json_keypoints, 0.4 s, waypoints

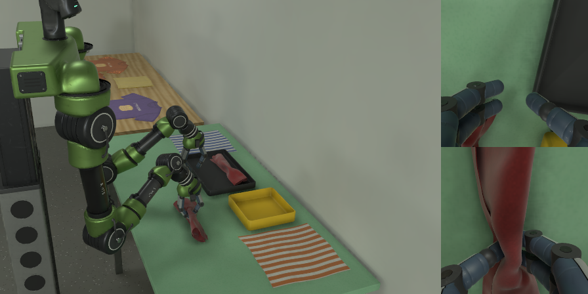R 433 7 32, 0 0 -100, -100 0 0, 0, tips 0 -13 145, 12 1 146, -12 1 147. L 509 210 122, 0 0 -100, 99 12 0, 24, tips 0 21 145, 12 -20 147, -12 -20 147. Base. Camera 19 -1424 1014, 31 85 -43, 94 -33 3
{"right": {"points": [432.4, 6.7, 152.0, 442.8, 6.6, 32.0, 422.8, 6.7, 32.0], "thumb": [0.0, -13.4, 144.7], "index": [11.5, 1.5, 145.7], "middle": [-11.5, 1.5, 146.7]}, "left": {"points": [509.9, 209.9, 241.7, 531.0, 212.4, 121.6, 487.6, 207.3, 121.8], "thumb": [0.0, 21.0, 145.5], "index": [11.5, -19.8, 146.7], "middle": [-11.5, -19.9, 146.5]}, "base": [0.0, 0.0, 0.000]}

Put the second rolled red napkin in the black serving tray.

{"right": {"points": [433.9, 6.6, 160.2, 443.2, 6.9, 40.2, 423.2, 7.0, 40.3], "thumb": [0.0, 2.4, 137.8], "index": [11.5, -9.7, 140.1], "middle": [-11.5, -12.5, 139.7]}, "left": {"points": [509.9, 210.0, 241.6, 530.9, 212.4, 121.5, 487.8, 207.3, 121.7], "thumb": [0.0, 21.1, 145.4], "index": [11.5, -19.9, 146.6], "middle": [-11.5, -20.0, 146.5]}, "base": [0.0, 0.1, 0.000]}
